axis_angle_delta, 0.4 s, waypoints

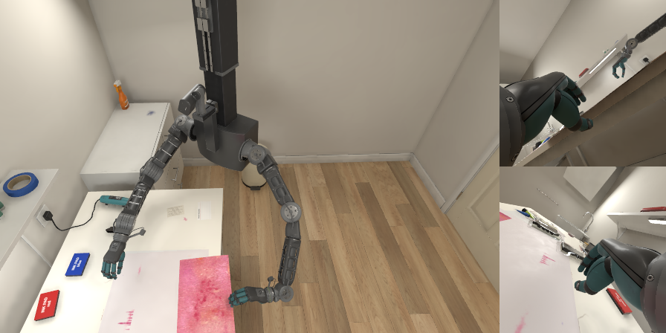R 811 -10 94, 47 19 -86, 80 32 51, 20, tips 15 29 124, 21 64 125, 4 64 125, -12 65 122. L 609 466 2, 67 -59 -45, -29 35 -89, 40, tips 15 -19 125, 21 -74 125, 4 -75 126, -12 -75 122. Base. Camera 994 778 1290, -61 -38 -69, -53 85 0

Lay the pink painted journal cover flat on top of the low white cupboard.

right position: 0.0 0.0 0.0; thumb: 0.0 0.0 0.0; index: 0.0 0.1 0.0; middle: 0.0 0.0 0.0; ring: 0.0 0.0 0.0
left position: 2.1 -1.6 0.0; rotation: -0.70 0.71 -0.02 0.4; gripper: 4.0; thumb: 0.0 0.0 0.0; index: 0.0 0.0 0.0; middle: 0.0 0.0 0.0; ring: 0.0 0.0 0.0
base: 0.0 0.0 0.0
